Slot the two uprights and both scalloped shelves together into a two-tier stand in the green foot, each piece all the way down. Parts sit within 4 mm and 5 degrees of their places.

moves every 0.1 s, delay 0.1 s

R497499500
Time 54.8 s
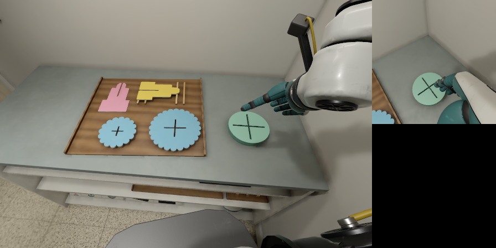C552 R549581329452580535582527550096t515488623i521606624m504606625r487607622l472604602e603495259 E489551

B502503505
B506512518
B512523536
B517533551
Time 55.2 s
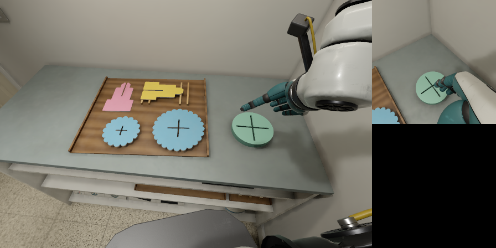C552 R548581329451580535582527551096t515488623i521606624m504606625r487607622l472604602e602495258 E489551

B520540562
B521544566
B521543566
B519538559
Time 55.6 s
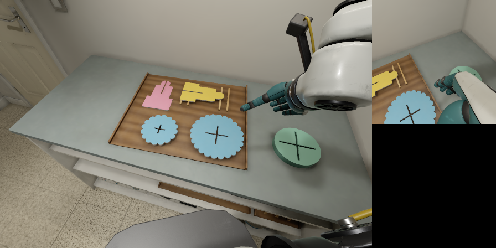C552 R549581329452581535582527550096t515488623i521606624m504606625r487607622l472604602e604493255 E489551

B515530547
B511521533
B505509515
B506506512
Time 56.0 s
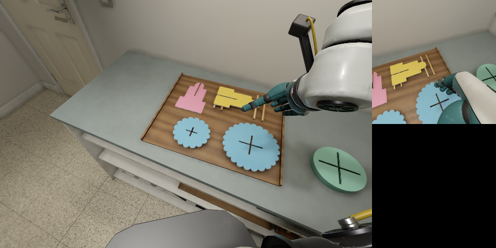C552 R550581329452581535582527550096t515488623i521606624m504606625r487607622l472604602e607497257 E489551

B512511524
B521520541
B529527555
B534533565
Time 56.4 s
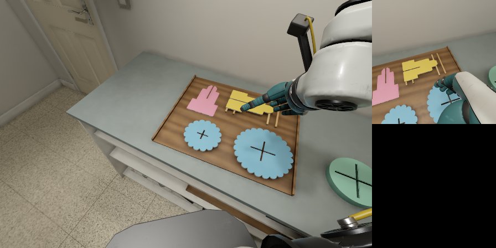C552 R548581330451580535582527551096t515488623i521606624m504606625r487607622l472604602e602495258 E489551

B534534567
B533533565
B528528556
B522521543
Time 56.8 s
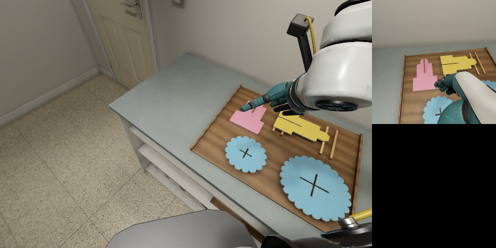C552 R549581329452581535582527550096t515488623i521606624m504606625r487607622l472604602e606494254 E489551

B513513527
hold
hold
hold
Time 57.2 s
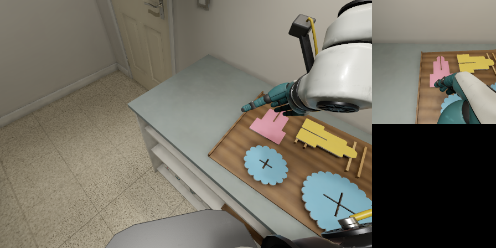C552 R549581328452581535582527550096t515488623i521606624m504606625r487607622l472604602e606497258 E489551

hold
hold
hold
hold
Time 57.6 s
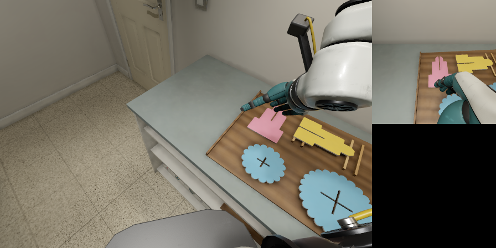C552 R549581329452580535582527551096t515488623i521606624m504606625r487607622l472604602e603495259 E489551

hold
R499499500
hold
hold
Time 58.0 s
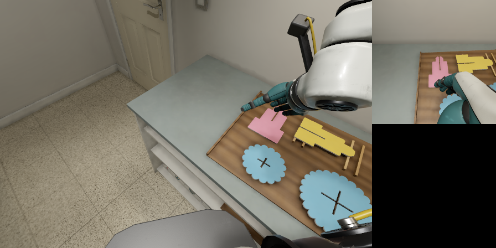C552 R549581329452580535582527550096t515488623i521606624m504606625r487607622l472604602e603496259 E489551

R497494500e503499500
R497486500e502490500
R497478500e502481500
R497476500e502478501
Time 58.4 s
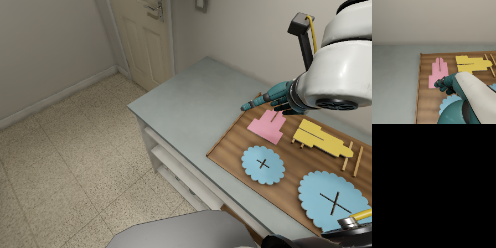C552 R549581330452580535582527550096t515488623i521606624m504606625r487607622l472604602e603496259 E489551

R498478500e502479502
R498485501e502485503
Re503495503
hold
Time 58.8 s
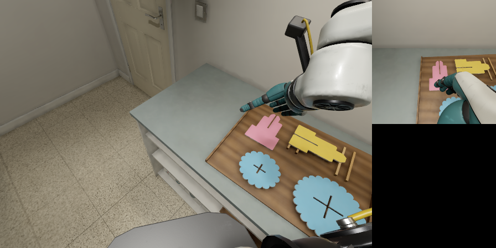C551 R549582331452580535582527550096t515488623i521606624m504606625r487607622l472604602e602494260 E489551

hold
hold
hold
E497499
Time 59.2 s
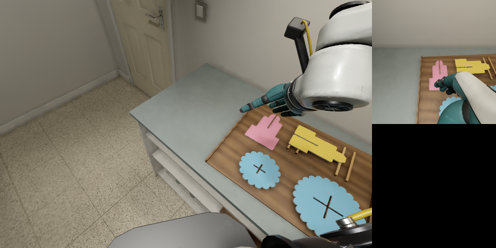C551 R549582331452580535582527550096t515488623i521606624m504606625r487607622l472604602e601494261 E489551

R497498500 E479496
E449491
E417486
E396482
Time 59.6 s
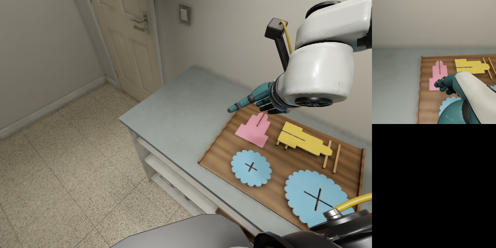C550 R537582335448580529576527560096t515488623i521606624m504606625r487607622l472604602e597494272 E482550

E393481
E411484
E444490
hold
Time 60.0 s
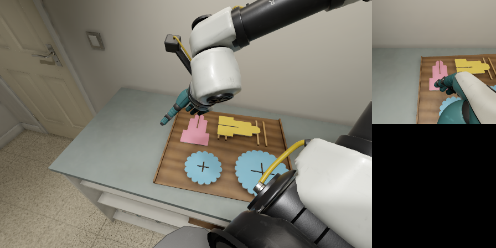C546 R491584339441580506545527585096t515488623i521606624m504606625r487607622l472604602e572496306 E458546

hold
hold
hold
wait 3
R497499498
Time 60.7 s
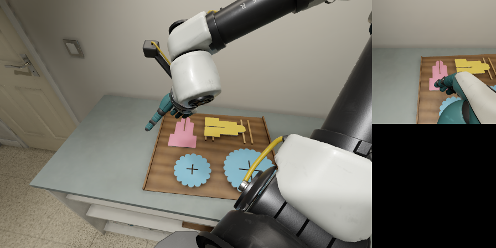C545 R484584338441580502540527588096t515488623i521606624m504606625r487607622l472604602e567496310 E455545

R496500497498500501500
R495501494496501502500
R494501492494501503500
R492501489493501504500
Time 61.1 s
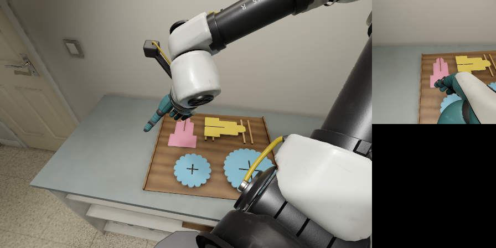C545 R483584337439579500540531586096t515488623i521606624m504606625r487607622l472604602e568497311 E455545

R489501487491502505500
R487502485489502506500
R485501483487503507500
R484499482485503509500
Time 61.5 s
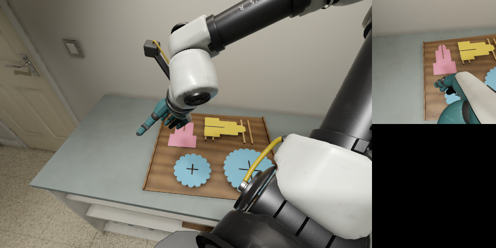C545 R479585332433574491539546580096t515488623i521606624m504606625r487607622l472604602e568498312 E455545

R483497481484504510500
R481495480482504511500
R478491480481505512500
R476487482479506514500
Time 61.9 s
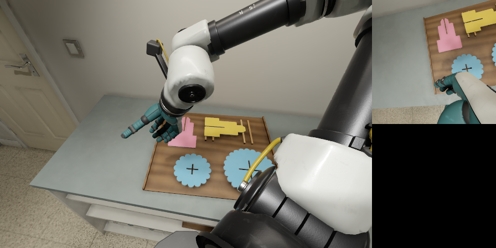C545 R472584323422559479535569563096t515488623i521606624m504606625r487607622l472604602e569503315 E455545

R476484484479507515500
R476481487477507516500
R475477491476508516500
R475474496476510517500
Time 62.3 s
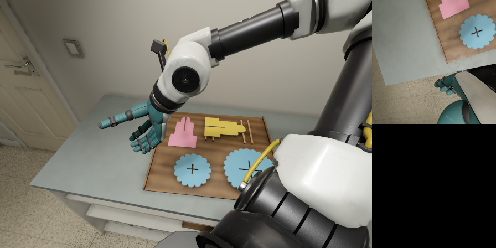C545 R462576317410533473523591534096t515488623i521606624m504606625r487607622l472604602e573510319 E455545

R476470501475512518500
R478468508474513518500
R480468516474515518500
R483470524473516517500
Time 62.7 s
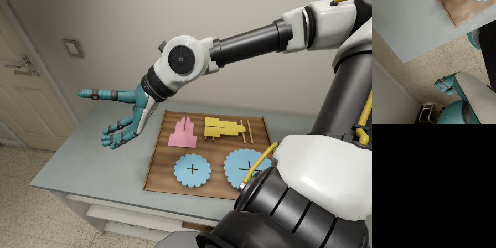C545 R453562320401501484502600496096t515488623i521606624m504606625r487607622l472604602e575519323 E455545

R487472531473517517500
R491476538473519516500
R495481544472521515500
R499487550471522515500
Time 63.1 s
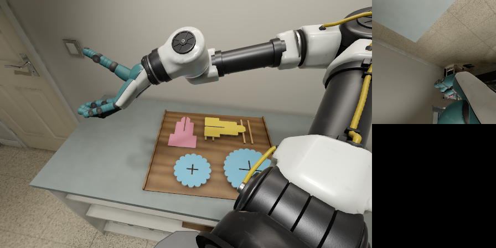C545 R449551335404478515473588462096t515488623i521606624m504606625r487607622l472604602e578530326 E455545

R505489555473524515500
R511494561473528514500
R517502562472529512500
R521515559472528509500e504535499
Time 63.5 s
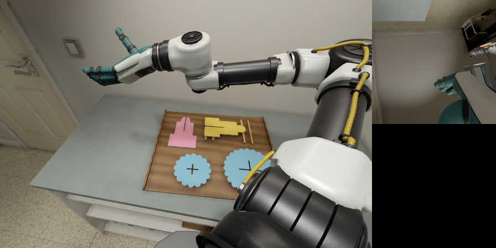C545 R453548360422474557441560447096t515488623i521606624m504606625r487607622l472604602e581543327 E455545

R524527554471527506500e503537498
R527544547468527503500
R530544545467526503500
R536536555464527510500e498536497
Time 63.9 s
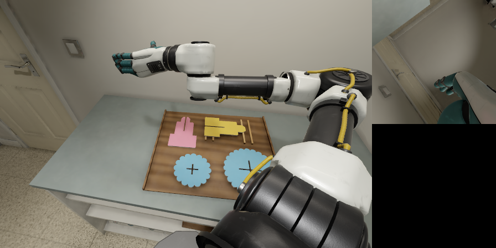C545 R466562384452501588417532454096t515488623i521606624m504606625r487607622l472604602e582557327 E455545

R541532563460529517500e492541498
R539534558458528521500
R531539545458525522500
R520543532459521522500
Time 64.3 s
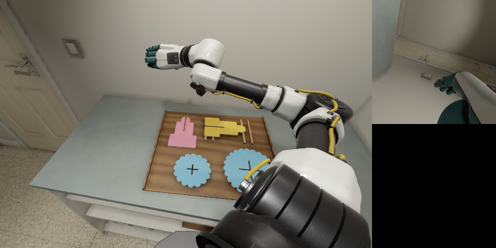C545 R483579408481547586402491483096t515488623i521606624m504606625r487607622l472604602e580573326 E455545

R509544520459517523500
R498542509460513522500
R488538500461509521500
R480532494463505521500
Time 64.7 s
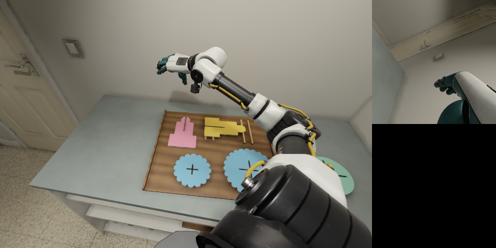C545 R486600414476583551410461520096t515488623i521606624m504606625r487607622l472604602e570587326 E455545

R474526489465503520500
R470520485467501518500
R467514482470499517500
R467508481473497516500
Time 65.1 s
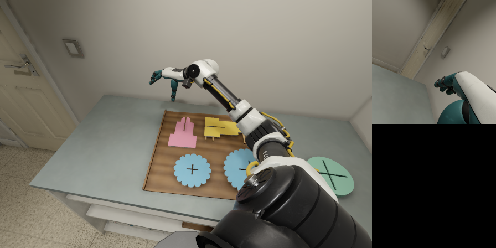C545 R474611407452588508423454545096t515488623i521606624m504606625r487607622l472604602e558597327 E455545

R469503481476496515500
R470499481478496513500
R473497482481496511500
R477495484484495510500
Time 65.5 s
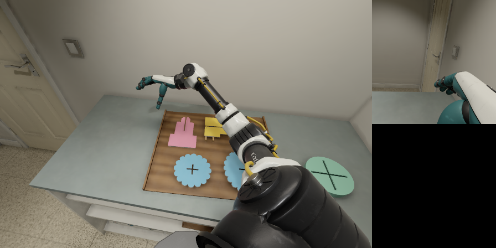C545 R460612399436573476430457557096t515488623i521606624m504606625r487607622l472604602e547601328 E455545

R480494486487495509500
R484494488489496507500
R488494490492497505500
R492495493495499503500
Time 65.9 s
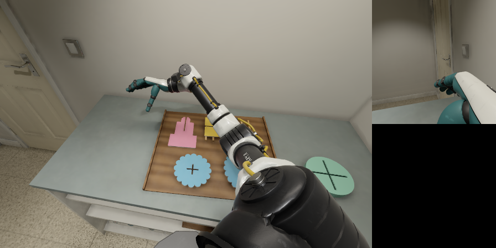C545 R452610393430559459431460560096t515488623i521606624m504606625r487607622l472604602e540602329 E455545

R496496495497499502500
hold
R500498498500500500500
hold
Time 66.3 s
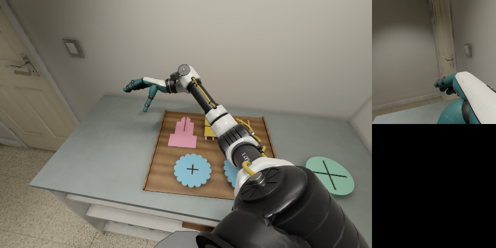C545 R451609392429555456431461561096t515488623i521606624m504606625r487607622l472604602e539603329 E455545

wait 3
R500497497
R500496497
hold
R500497498
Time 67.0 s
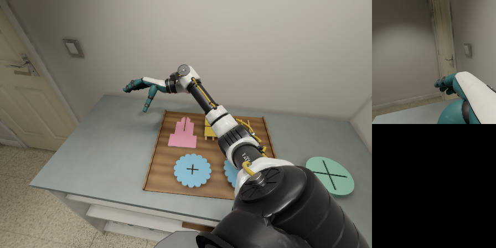C545 R451609392430556456431461561096t515488623i521606624m504606625r487607622l472604602e539603329 E455545

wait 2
Rm500499500
Ri498500500m500488501r500494501l500499501
Ri496500500m500457488r500467498l502482507
Ri495500500m501442464r502439474l505451500
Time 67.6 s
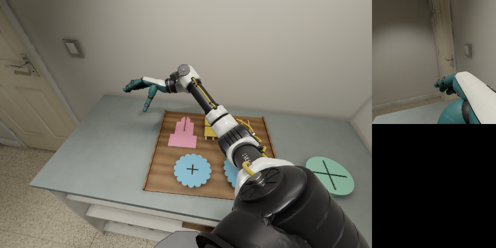C545 R451609392430556456431461561096t515488623i521606624m504603626r487605622l472604602e539603329 E455545

Rm502458455r502446453l507438474
Ri498500500m502482467r504471453l505458454
Rm501496486r502495473l503486460
Rm500498493r500499489
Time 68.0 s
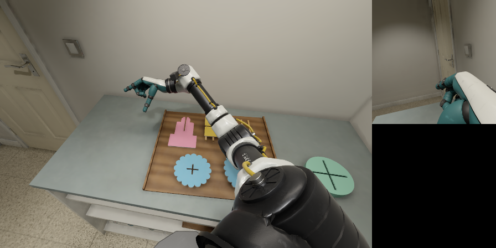C545 R451609392429556456431461561072t515488623i516604624m506545582r490541578l478538580e539603329 E455545

Rr500500495l501500495
R502500499502500499500t500510501i500490501m500500497l501500498
R506503500506499496500t500512502i500489502
R511507502510499493500t500513500i500487499l500501499
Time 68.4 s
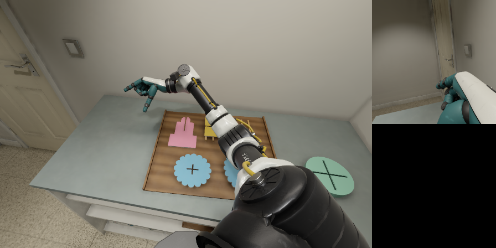C545 R451609392430557457431461561067t515490624i515602625m506543575r490540567l479538561e539603329 E455545

R515511504514499491500t500510496i500487491
R518513506516498489500t500511489i500488487
R520515507517498488500t500507491i500496492
R521515507517498488500i500499495
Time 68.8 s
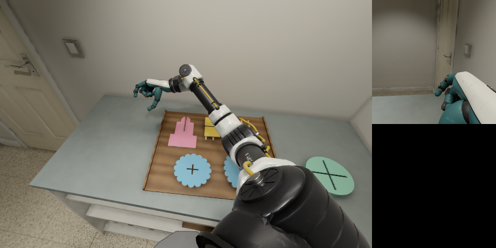C545 R457615394438572467425459552040t515507620i515583617m506544575r490540566l479539560e542602329 E455545

R522517507516498488500t500501498i500499499
R522518507516498488500t500505498i500495498m500500498r500500498l500500499
R522520508516498487500t500501499i500499500m500500499r500500499l501500500
R522520509516498487500t500503499i500497499m500500499r500500499l500500499
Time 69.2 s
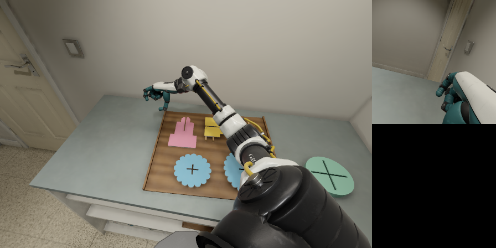C545 R467623399453587484417462540035t515512614i515580613m506544574r490540566l479539559e546602328 E455545

R523521508516498487500t500499498i500502500m500500501r500500501l500500501
R523521508516498487500
R523520508516498488500
R523518509516498488500
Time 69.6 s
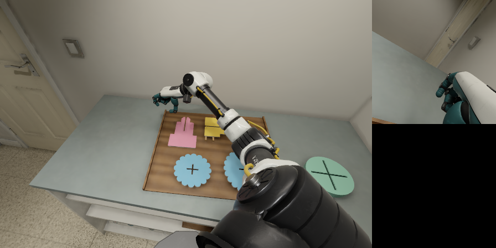C545 R477633404470595504409470530034t515513612i515580612m506544574r490540566l479539560e550603326 E455545

R524517509516497487500
R524515508516497487500
R522513508516497487500
R522512509516496487500
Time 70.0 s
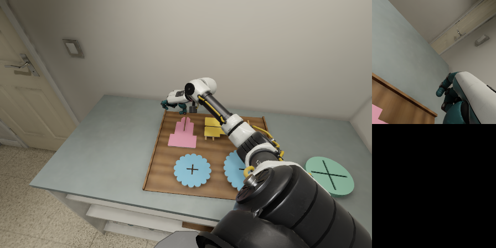C545 R487641409486596525404481521034t515513611i515581612m506544574r490540566l479539560e554605323 E455545

R521511510515496487500
R520511510513496488500
R515513510511497490500
R511512508508498493500
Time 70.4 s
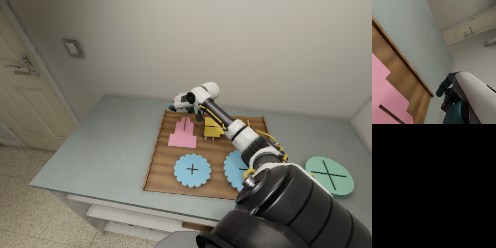C545 R497646414501589545401495512035t515513611i515581612m506544574r490540566l479539560e556607321 E455545

R504506504
hold
hold
hold
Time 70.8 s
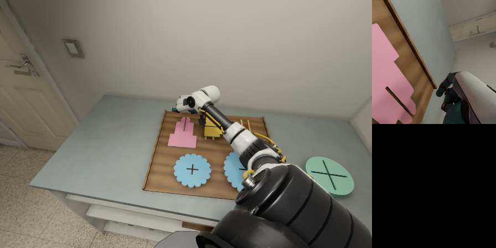C545 R500650417506586551401500510035t515513611i515581612m506544574r490540566l479539560e555608320 E455545

hold
R500511503
R501525508
R501531510
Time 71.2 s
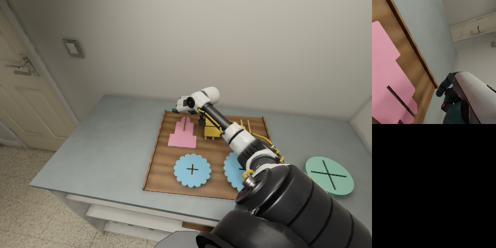C545 R500653418506586551401500510035t515513611i515581612m506544574r490540566l479539560e553609320 E455545

R500530510
R500524508
R501518506
R501511503
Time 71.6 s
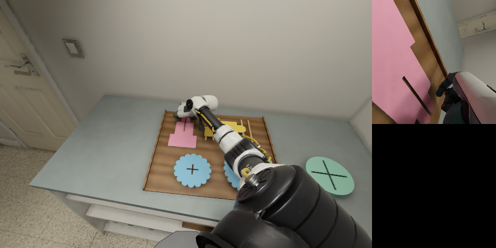C545 R501665423506586551401500510035t515513611i515581612m506544574r490540566l479539560e544610321 E455545

R500506501
R500503500t500503500i500497500m500500499r500500499l500500499
R501504500t500507499i500493499m500500497r500500497l500500497
R501504501t501513498i501488497l501500497
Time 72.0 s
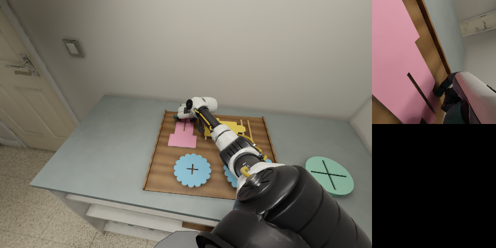C545 R501668425505586552401500510033t515513611i515580612m506544574r490540566l478539559e540609324 E455545

R500505500t502517496i503484495m500500497r500500497
Rt502512498i502489497m500500497r500500497l501501498
R500504498t502507498i501493498m500500497r500500497l500500498
Rt501503499i500497499m500500497r500500497l500500498
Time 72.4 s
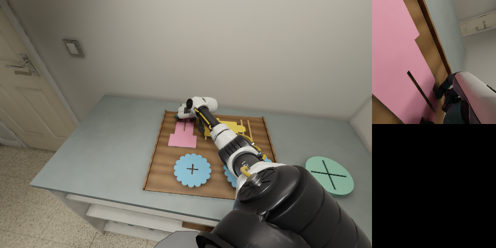C545 R501668425505585552401500510025t514519609i516574610m506544569r490540562l479540556e540609324 E455545

Rt501500500i500501500r500501498l500501498
Rt501499501m501500500r500502500l500501500
hold
Rt502503497i500497498m500500502r500500502l500499502
hold
R500501498t502504498i501495498m499500502
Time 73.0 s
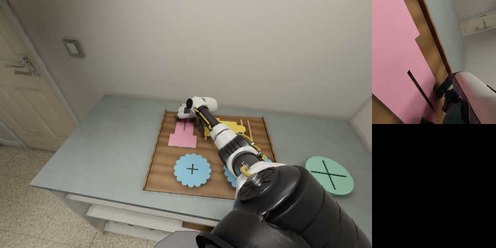C545 R501668425505585552401500511026t514518608i516575609m507544568r490541561l478540555e539609324 E455545

R500498497t502505499m500500501
R500494497
R500489497
R500483498
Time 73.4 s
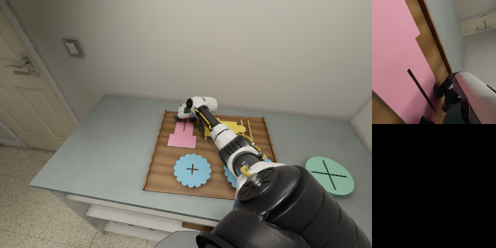C545 R501668425506586551401500510026t516518607i516575608m506544570r490541562l478540556e540609323 E455545

R500478498t500506499i501495499
R500472498
R500466499t500508498i501493498m500500499
R500464498
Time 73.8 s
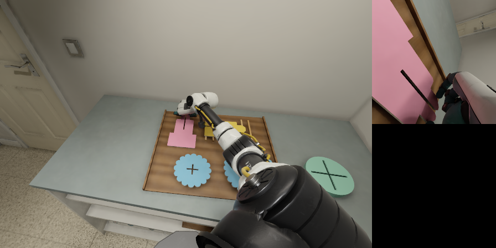C545 R501660425506586551401500511026t516519607i517575608m506544570r490541562l478540556e544608323 E455545

R500466499t500509498i501492498r499501499l501501499
R500475499
R500486499t500510497i501490497m500500499r500501498
hold
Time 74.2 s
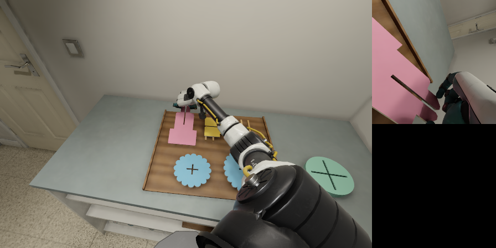C545 R501647425506586551401500510025t516519607i516575608m506544569r490541561l479540555e548606324 E455545

Rt501511497i502489496m500500498l500500499
hold
R503498499500501500500t501512497i502487496r500500499l500500499
R508497499500505500500
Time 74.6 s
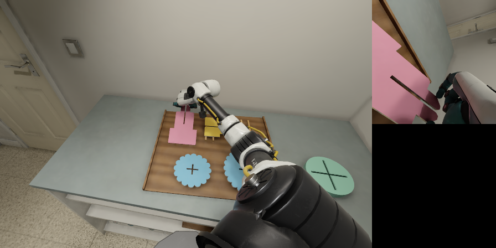C545 R501647425506586551401500511025t516519607i516575608m507544567r490542560l479541554e549605324 E455545

R514497500500509500500t501513496i503486495m500501499r500500499l500500499
R519498501500513500500
R523498501500516500500t501515495i503485494m500500498r499501499l500500499
R525498501501518500500
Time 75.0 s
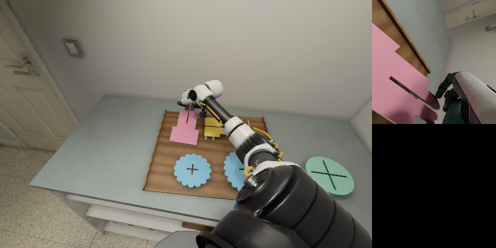C545 R508647425513586549403500525026t516519607i517575608m506545566r490542559l478541553e552605323 E455545

R525498500501518500500t501516495i502484493r500501499l500501499
R525499498500518500500
R524499496500518500500t501517495i502482493m500501499r500500499
R522498495500519500500t501518494r500500499l501500499
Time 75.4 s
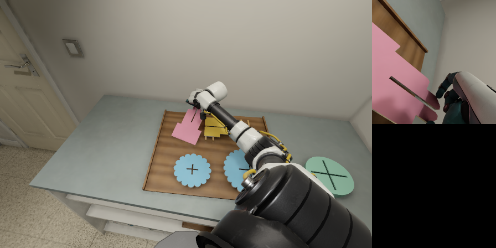C545 R519647425525586544413500549025t516519607i517575608m507544565r490543558l478542552e558606320 E455545

R522498493501519499500
R521498492501519499500
R520500490500519500500
R518501490500519500500
